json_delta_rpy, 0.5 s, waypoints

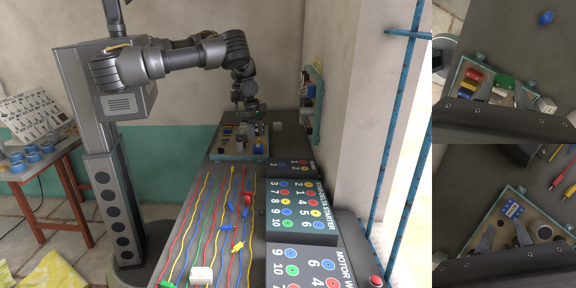R 554 -44 83, 11 -15 -98, -83 -56 -1, 40. L 544 252 88, 0 0 -100, 100 2 0, 41. Base. Camera 313 -1071 555, 5 90 -43, 99 -10 -8

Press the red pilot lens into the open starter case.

{"right": {"position": {"x": -45.9, "y": -142.7, "z": 0.0}, "rotation": {"roll": 4.0, "pitch": 2.5, "yaw": -2.0}}, "left": {"position": {"x": -90.4, "y": -109.4, "z": 1.6}, "rotation": {"roll": 0.3, "pitch": 0.3, "yaw": -14.3}, "grip": 0.27}, "base": {"forward": -0.1, "left": 0.0, "turn_left": 0.0}}
